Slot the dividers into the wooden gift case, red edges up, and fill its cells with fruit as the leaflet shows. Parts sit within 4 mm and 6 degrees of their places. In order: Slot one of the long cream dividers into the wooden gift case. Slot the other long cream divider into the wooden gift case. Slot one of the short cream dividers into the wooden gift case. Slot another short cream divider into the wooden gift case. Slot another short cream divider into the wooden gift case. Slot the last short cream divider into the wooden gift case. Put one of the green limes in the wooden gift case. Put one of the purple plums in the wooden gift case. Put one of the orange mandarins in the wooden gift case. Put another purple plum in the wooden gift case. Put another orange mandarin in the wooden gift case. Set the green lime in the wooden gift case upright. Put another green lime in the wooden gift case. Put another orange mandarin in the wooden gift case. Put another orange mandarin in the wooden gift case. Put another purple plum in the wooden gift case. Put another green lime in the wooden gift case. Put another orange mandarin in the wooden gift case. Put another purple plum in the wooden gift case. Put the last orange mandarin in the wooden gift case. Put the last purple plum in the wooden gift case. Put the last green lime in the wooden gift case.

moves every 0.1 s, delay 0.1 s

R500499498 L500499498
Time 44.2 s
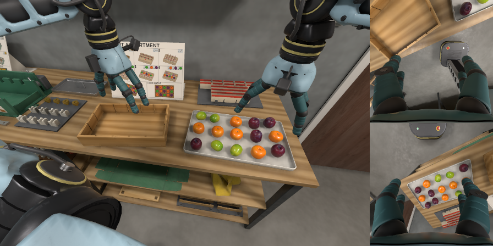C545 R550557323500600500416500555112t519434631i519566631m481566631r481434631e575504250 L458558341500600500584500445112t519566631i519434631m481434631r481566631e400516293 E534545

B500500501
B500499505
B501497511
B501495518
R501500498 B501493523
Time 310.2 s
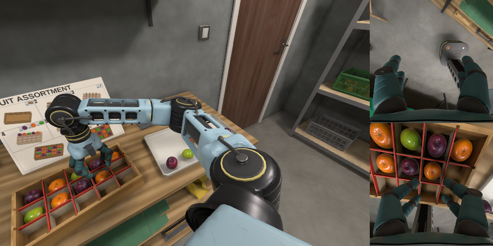C538 R432604336499600501558500581043t519470631i519530631m481530631r481470631e506563351 L398561176500600500546500589112t519566631i519434631m481434631r481566631e451519123 E438538

R572499530500477499500
R572499531500477499500
R572499531500477499500
R572499531499476498500
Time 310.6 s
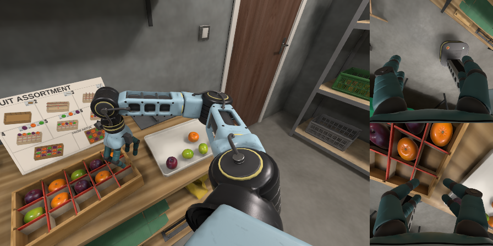C538 R453604345498600501537500593043t519470631i519530631m481530631r481470631e529559354 L398561176500600500546500589112t519566631i519434631m481434631r481566631e451519123 E438538

R572499530499476498500
R572499530500477499500
R572499530500477499500
R572498530500477499500
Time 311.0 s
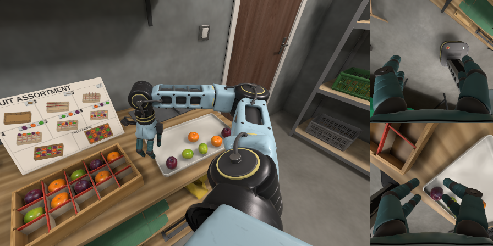C538 R474604355499600500513500599044t519470631i519530631m481530631r481470631e551550348 L397561176500600500546500589112t519566631i519434631m481434631r481566631e451519123 E438538

R571499530500477499500
R567505528500480499500e544477467
R560513525500483499500e536483470
R547519519
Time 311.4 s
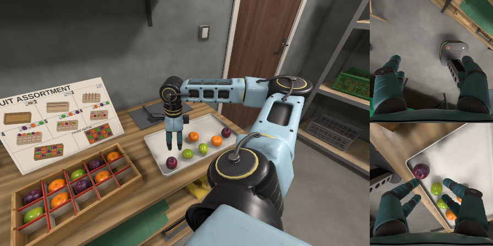C538 R495605364500600500490500600044t519470631i519530631m481530631r481470631e567542338 L397561176500600500546500589112t519566631i519434631m481434631r481566631e450519123 E438538

R534521514
R520516508
R510509504500499500500
hold
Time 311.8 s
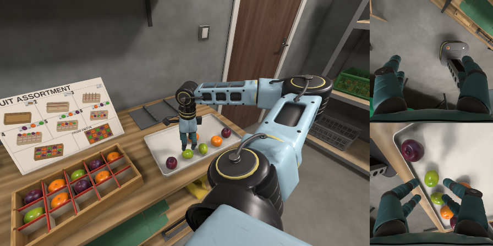C538 R503611368500600500485500599044t519470631i519530631m481530631r481470631e570541335 L397561176500600500546500589112t519566631i519434631m481434631r481566631e450519123 E438538

hold
R501500499
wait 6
R499499499
hold
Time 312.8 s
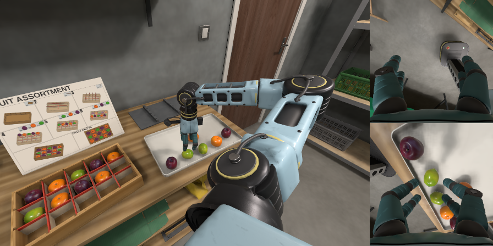C538 R503611368500600500485500599044t519470631i519530631m481530631r481470631e571540335 L397561176500600500546500589112t519566631i519434631m481434631r481566631e450519123 E438538

hold
R500500499
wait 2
R500502499500505500500
R500505499500511500500
